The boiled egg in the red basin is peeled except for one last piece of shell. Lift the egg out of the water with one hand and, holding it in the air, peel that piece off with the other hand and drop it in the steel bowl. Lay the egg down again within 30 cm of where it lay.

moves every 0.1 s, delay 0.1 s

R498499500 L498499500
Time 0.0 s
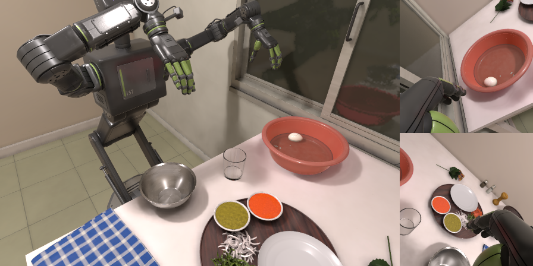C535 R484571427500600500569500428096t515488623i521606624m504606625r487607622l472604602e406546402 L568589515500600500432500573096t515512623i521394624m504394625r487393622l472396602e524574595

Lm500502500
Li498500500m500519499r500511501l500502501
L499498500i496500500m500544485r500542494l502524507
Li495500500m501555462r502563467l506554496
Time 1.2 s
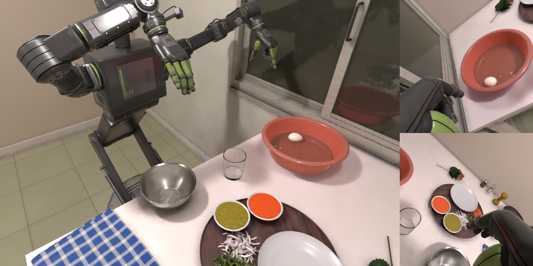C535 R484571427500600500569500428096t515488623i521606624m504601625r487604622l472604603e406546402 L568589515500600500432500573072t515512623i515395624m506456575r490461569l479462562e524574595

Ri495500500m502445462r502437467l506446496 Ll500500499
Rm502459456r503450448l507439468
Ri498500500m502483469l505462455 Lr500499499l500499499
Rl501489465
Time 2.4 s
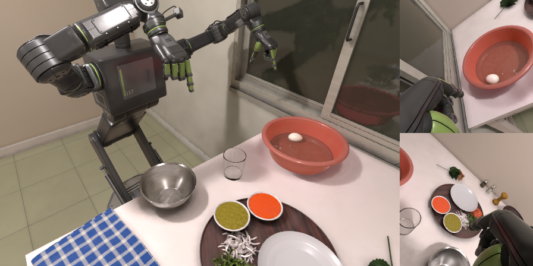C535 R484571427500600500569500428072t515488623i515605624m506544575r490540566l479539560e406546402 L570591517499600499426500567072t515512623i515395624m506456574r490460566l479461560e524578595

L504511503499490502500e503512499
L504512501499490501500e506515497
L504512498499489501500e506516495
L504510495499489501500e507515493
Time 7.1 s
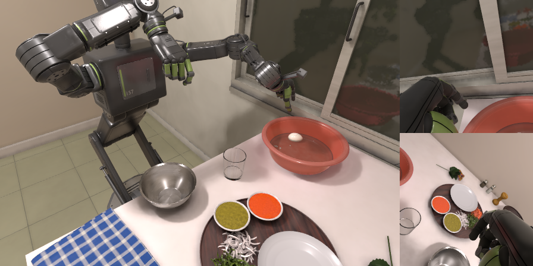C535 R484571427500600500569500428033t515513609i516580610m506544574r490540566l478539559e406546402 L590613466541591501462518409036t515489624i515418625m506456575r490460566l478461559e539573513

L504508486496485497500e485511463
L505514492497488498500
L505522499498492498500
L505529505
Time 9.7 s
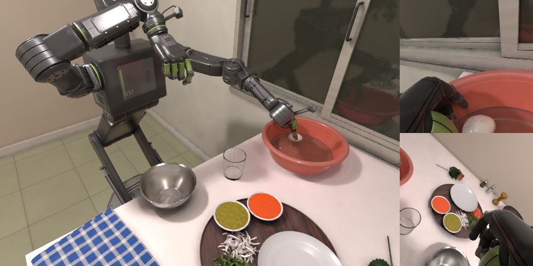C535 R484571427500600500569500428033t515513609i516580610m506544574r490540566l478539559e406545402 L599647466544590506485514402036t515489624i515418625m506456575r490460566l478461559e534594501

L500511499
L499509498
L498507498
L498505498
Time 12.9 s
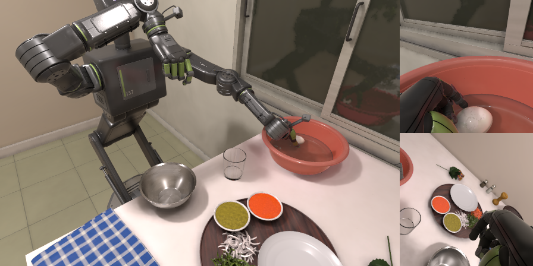C535 R483571427500600500569500428033t515513609i516580610m506544574r490540566l478539559e406545402 L600654462558581506495510401032t515485624i516421625m506456575r490460566l478461559e528601494

Lt499500500i500501500
Lt500493499i500508499m500500498
Lt500498500i500502500m500500499
Lt500492499i500508499m500500499
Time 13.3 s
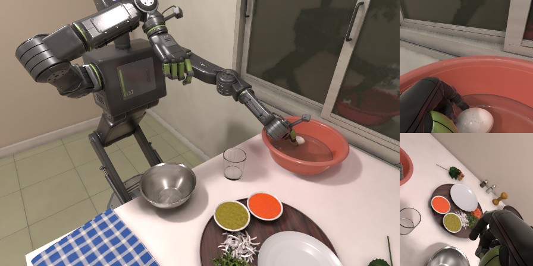C535 R483571427500600500569500428033t515513609i516580610m506544574r490540566l478539559e406545402 L600654462558581506495510401026t515482624i515425625m506456573r490460566l478461559e528601494

Lt501489499i501510499m500500497r500500497l501500497
Lt501490499
Lt501493499i501507499m500500497r500500497
Lt500494499i500507499m500500498r500500498l500500498
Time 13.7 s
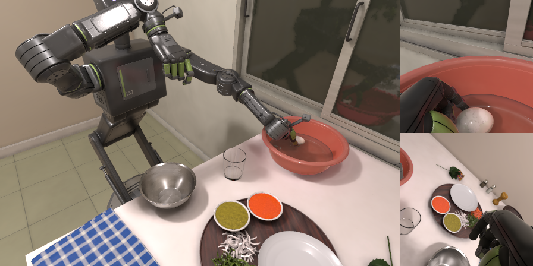C535 R483571427500600500569500428033t515513609i516580610m506544574r490540566l478539559e406545402 L600654462558581506495510401025t515481624i516426625m506456571r490460563l479461556e528601494

Lt500496499i500504499m500500499r500500499l501500500
Lt500501500i500499500m500500503r500500502l500500502
Lt500503500i500496500m500500505l500500502
Lt500504500i500496500r500500502l500500502
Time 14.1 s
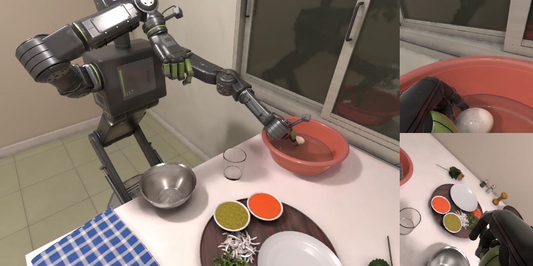C535 R483571427500600500569500428033t515513609i516580610m506544574r490540566l478539559e406545402 L600654462558581506495510401027t515483624i515424625m506457572r490460564l479461557e528601494

Li500497500r500500502l500500502
L498500501
L499501502
L500502502
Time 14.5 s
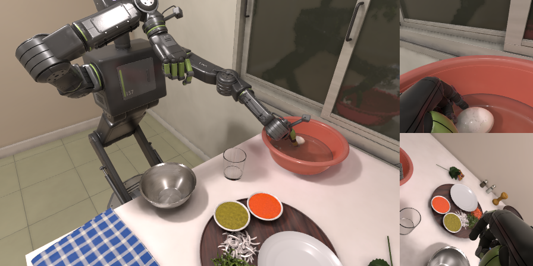C535 R483571427500600500569500428033t515513609i516580610m506544574r490540566l478539559e406545402 L600655462558581506495510401031t515485624i515421625m506456574r490460566l479461559e528602494

hold
hold
hold
Lt500494500i500505500
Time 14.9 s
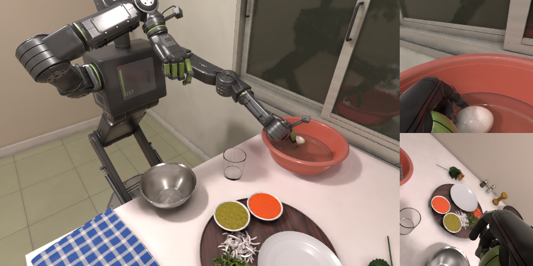C535 R483571427500600500569500428033t515513609i516580610m506544574r490540566l478539559e406545402 L601656463558581506495510401032t515485624i515421625m506456574r490460566l479461559e528602494

hold
Li500505500
Lt499500500i500501500
Lt500495499i500506499m500500499
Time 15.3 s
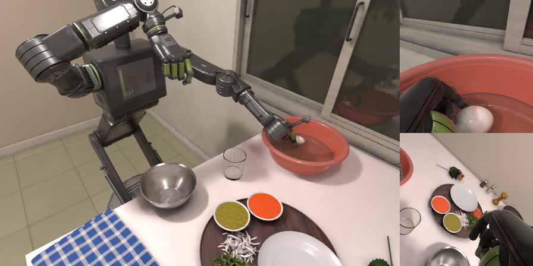C535 R483571427500600500569500428033t515513609i516580610m506544574r490540566l478539559e406545402 L601656463558581506495510401026t515482624i515425625m506456574r490460566l479461559e528602494

Lt501490498i501511498m500500497r500500497l500500497
Lt501487498i501513498l501500497
Lt501487498m500500497r500500497
Li502513498m500500497r500500497l501499498
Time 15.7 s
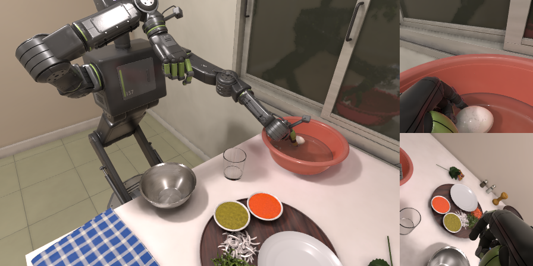C535 R483571427500600500569500428033t515513609i516580610m506544574r490540566l478539559e406545402 L601656463558581506495510401024t515480624i515426625m506456572r490460563l479461557e528602494

Lt501487498m500500497l501499498
Lm500500497r500500497l500500498
Lm500500497r500500497l500500498
hold
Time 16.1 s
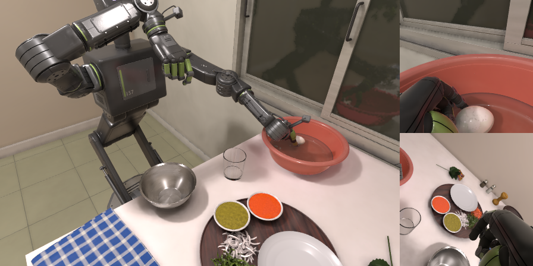C535 R483571427500600500569500428033t515513609i516580610m506544574r490540566l478539559e406545402 L601656463558581506495510401024t515480624i516426625m506456568r490460560l479460554e528602494

L498497501m500500497r500499498l500499498
L498496501
L499494501
L499494501m500499498r499499499l500499499
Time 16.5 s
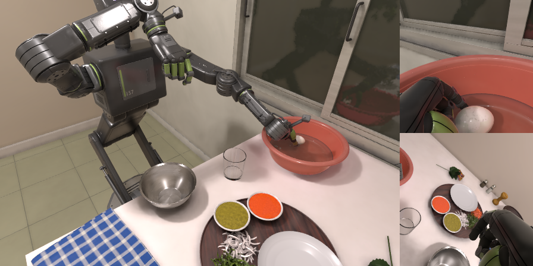C535 R483571427500600500569500428033t515513609i516580610m506544574r490540566l478539559e406545402 L601655463558581506495510401024t515480624i516426625m506456565r490460558l479459552e528602494

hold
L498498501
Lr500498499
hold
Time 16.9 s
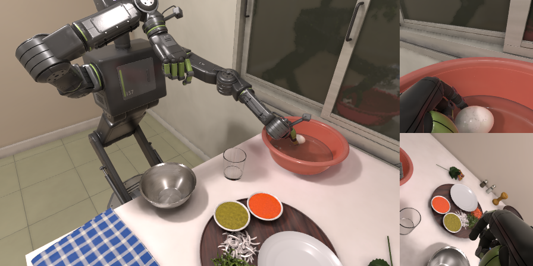C535 R483571427500600500569500428033t515513609i516580610m506544574r490540566l478539559e406545402 L601654463558581506495510401024t515480624i516426625m506455563r490458557l478458551e529601494

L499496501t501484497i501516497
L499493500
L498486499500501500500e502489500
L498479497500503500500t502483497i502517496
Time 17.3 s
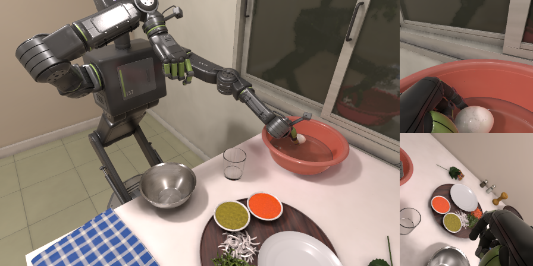C535 R484571427500600500569500428033t515513609i516580610m506544574r490540566l478539559e406545402 L601652462558581506495510401021t515478624i515429625m506455563r490457556l478458551e529601494

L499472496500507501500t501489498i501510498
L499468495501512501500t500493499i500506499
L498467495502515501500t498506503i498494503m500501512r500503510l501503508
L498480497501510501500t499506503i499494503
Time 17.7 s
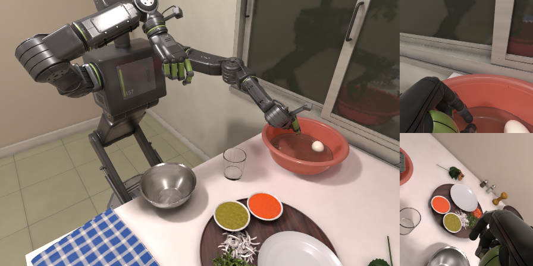C535 R483571427500600500569500428033t515513609i516580610m506544574r490540566l478539559e406545402 L600638459557582497478512403000t516462622i516444623m506456565r490458558l479459553e536589503

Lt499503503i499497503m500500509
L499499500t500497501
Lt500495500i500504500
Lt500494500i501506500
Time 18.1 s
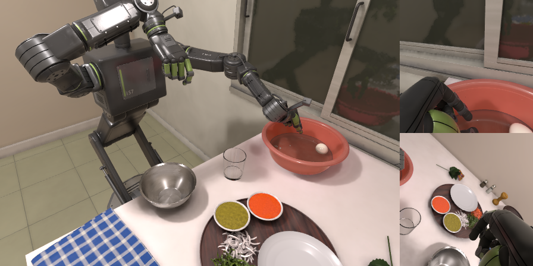C535 R484571427500600500569500428033t515513609i516580610m506544574r490540566l478539559e406545402 L600637459557582496475512404000t515464624i516441626m506456574r490460566l479461559e536588504

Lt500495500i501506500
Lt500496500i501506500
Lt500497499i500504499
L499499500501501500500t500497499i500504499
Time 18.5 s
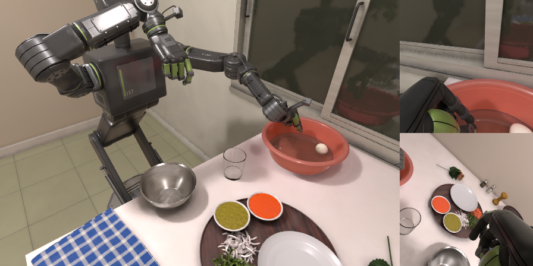C535 R483571427500600500569500428033t515513609i516580610m506544574r490540566l478539559e406545402 L600637459557582496476512404000t515460625i516447626m506456574r490460566l479461559e536588504

L500499499502503500500t500506500i499494500
L501500499504506501500t500520501i499480501
L503501498507509501500t500525500i499475500
L505501496509512501500t500521499i499479499
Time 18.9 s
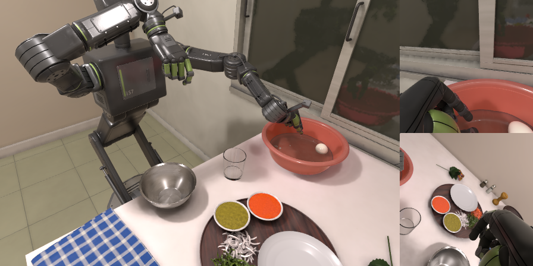C535 R483571427500600500569500428033t515513609i516580610m506544574r490540566l478539559e406545402 L601638458556583496467518407017t515476625i515431627m506456574r490460566l479461559e536588505

L505501495510514501500t500512499
L505501496510515501500
L505501496510515501500
L506502496511514502500
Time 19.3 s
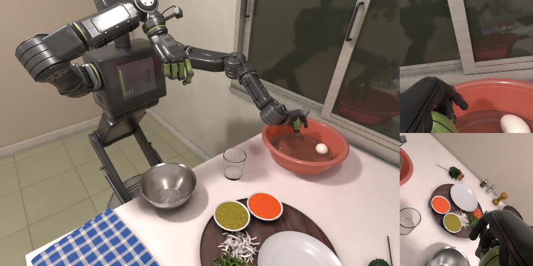C535 R483571427500600500569500428033t515513609i516580610m506544574r490540566l478539559e406545402 L604639456553585497448530421034t515487624i515420625m506456574r490460566l479461559e537588506

L505502495511514502500
L505502495510514501500
L505501496510515501500
Re502501500 L505501496510515501500e501496503
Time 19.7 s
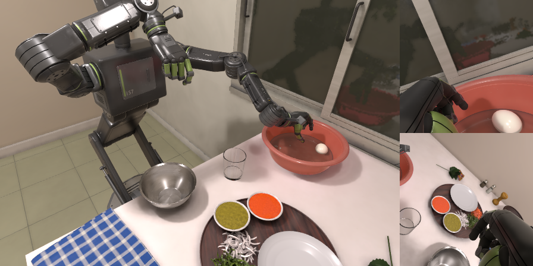C535 R484571427500600500569500428033t515513609i516580610m506544574r490540566l478539559e406545402 L606640454551586500433539437035t515488624i515420625m506456574r490460566l479461559e538588507

L505502496510514501500
L505502495511514502500
L506502495511515502500
L506501496510515501500
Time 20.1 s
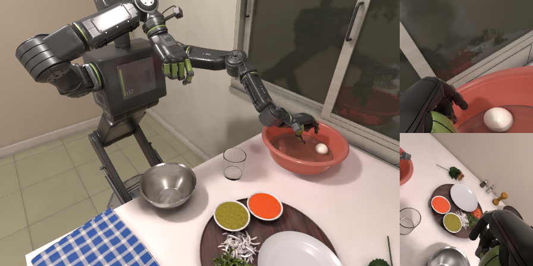C535 R484571427500600500569500428033t515513609i516580610m506544574r490540566l478539559e406545402 L610642452549587503419547464035t515488624i515420625m506456574r490460566l479461559e539586509

L505501496510514501500
L505501495510514501500
L505502495510515502500
L505502496510515502500
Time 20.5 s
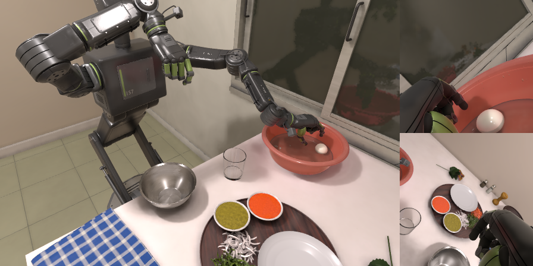C535 R484571427500600500569500428033t515513609i516580610m506544574r490540566l478539559e406545402 L612643449548587506413549491035t515488624i515420625m506456574r490460566l479461559e540586511

L505502496510514501500
L505502496510514501500
L505502496510514501500
L504501496509513501500
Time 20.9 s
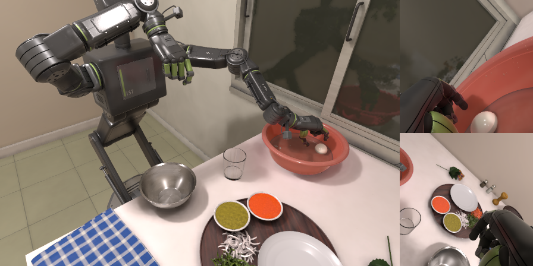C535 R484571427500600500569500428033t515513609i516580610m506544574r490540566l478539559e406545402 L615645447548587509413546517035t515488624i515420625m506456574r490460566l479461559e540586513

L502500497507509501500
L501499498504505500500
L500499499501503500500
hold
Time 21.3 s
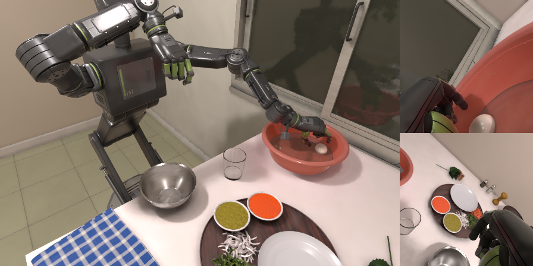C535 R484571427500600500569500428033t515513609i516580610m506544574r490540566l478539559e406545402 L616645446549587511415544529035t515488624i515420625m506456574r490460566l479461559e541586514

hold
hold
hold
L500502501500499500500
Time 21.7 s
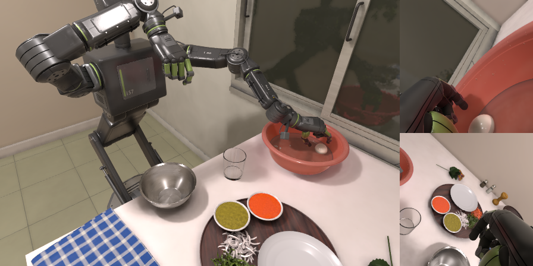C535 R484571427500600500569500428033t515513609i516580610m506544574r490540566l478539559e406545402 L616645446549587510415544529035t515488624i515420625m506456574r490460566l479461559e541585514

L503506501501498500500
L505509501501497501500
L506510501500496501500
L505510501
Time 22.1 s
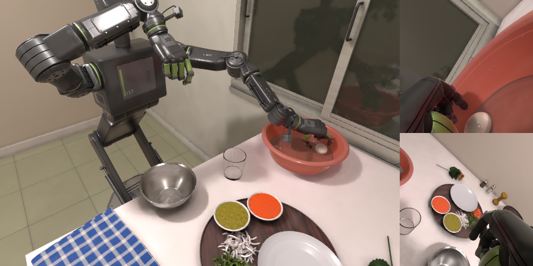C535 R484571427500600500569500428033t515513609i516580610m506544574r490540566l478539559e406545402 L619650447547587513413543526035t515488624i515420625m506456574r490460566l479461559e539590510

L505509502
L504507502
L502506502
L501503501
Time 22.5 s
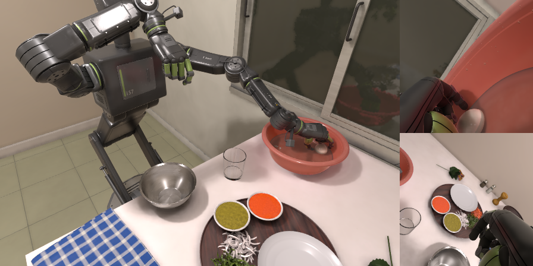C535 R484571427500600500569500428033t515513609i516580610m506544574r490540566l478539559e406545402 L621653447547587513413542525035t515488624i515420625m506456574r490460566l479461559e538593508

L501501501i500499500
Li500497500
L500501502
Li500497500
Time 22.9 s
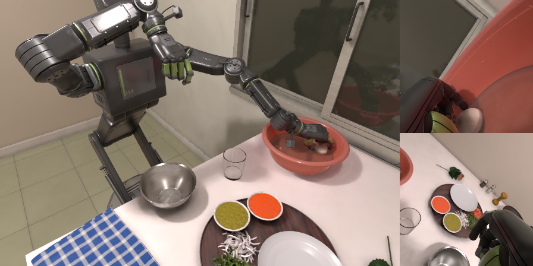C535 R483571427500600500569500428033t515513609i516580610m506544574r490540566l478539559e406545402 L621654447547587513413543525033t515487624i515421625m506456574r490460566l479461559e538594508

Li500497501
Li500497501
hold
Li500497500
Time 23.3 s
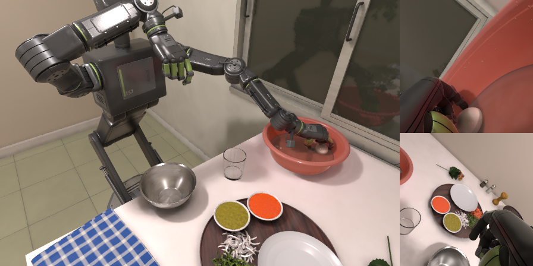C535 R483571427500600500569500428033t515513609i516580610m506544574r490540566l478539559e406545402 L622654447547587513413543525033t515486624i515420626m506456574r490460566l479461559e538594508

Lt500502501
hold
Lt500503501i500497500
hold
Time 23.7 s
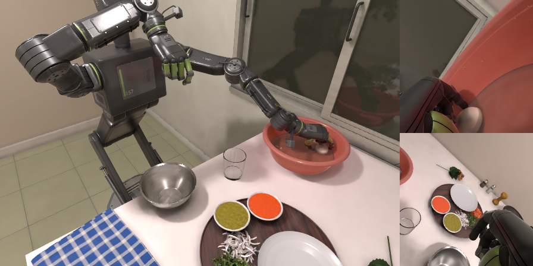C535 R483571427500600500569500428033t515513609i516580610m506544574r490540566l478539559e406545402 L622654447547587513413543525033t515485625i515419626m506456574r490460566l479461559e538594508

Lt500504500
hold
Lt500505499
Li500498499
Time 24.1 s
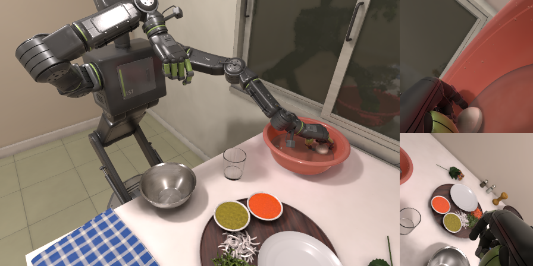C535 R483571427500600500569500428033t515513609i516580610m506544574r490540566l478539559e406545402 L622654447547587513413543525033t515486625i515419626m506456574r490460566l479461559e538594508

Lt501505500
hold
Li500499500
hold
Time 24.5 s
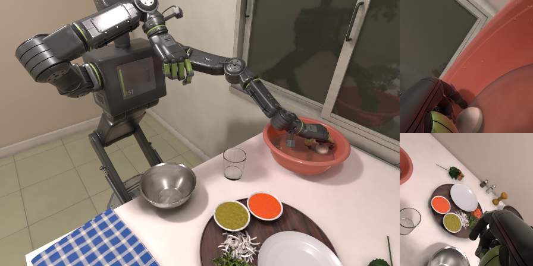C535 R483571427500600500569500428033t515513609i516580610m506544574r490540566l478539559e406545402 L622654447547587513413543525035t515487624i515418625m506456574r490460566l479461559e538594508

Lt501505500
Li500500501
hold
hold
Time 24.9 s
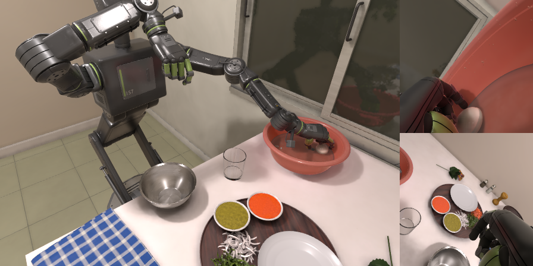C535 R483571427500600500569500428033t515513609i516580610m506544574r490540566l478539559e406545402 L622654448547587513413543525035t515487624i515419625m506456574r490460566l479461559e538594508

hold
hold
Li500500499
Lt502504501
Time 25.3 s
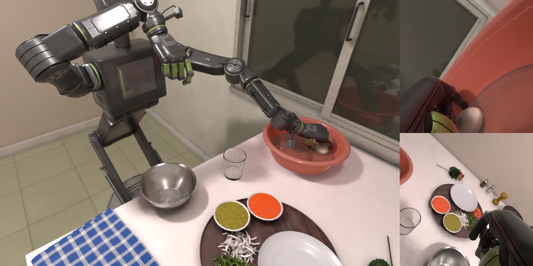C535 R483571427500600500569500428033t515513609i516580610m506544574r490540566l478539559e406545402 L622654448547587513413543525035t515488624i515419626m506456574r490460566l479461559e538594508

hold
Lt501498500i500505500
Lt501496500
Lt500496500
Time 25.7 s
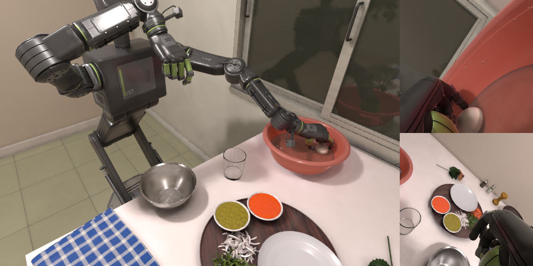C535 R483571427500600500569500428033t515513609i516580610m506544574r490540566l478539559e406545402 L622654448547587513413542525033t515487625i515422625m506456574r490460566l479461559e538594508

Lt501500500i500500501
Lt500496500i500505500m500500499r500499499
Lt501490499i501511499m500500497r500500497l500499498
Lt501485498i501516497r500500497l501500497
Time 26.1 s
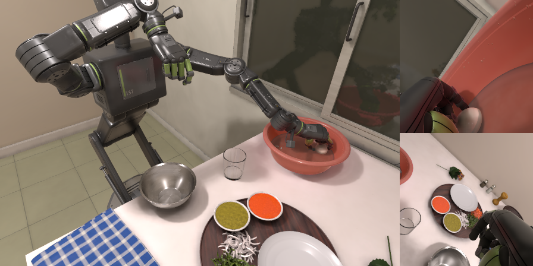C535 R484571427500600500569500428033t515513609i516580610m506544574r490540566l478539559e406545402 L622654448547587513413542525026t515482625i515426625m506456573r490460565l479461559e538594508

L500499500t501500500i500498500m500500501r500500501l500500501
Lt500501500r500500502l500500502
Ll500500502
Lr500500501
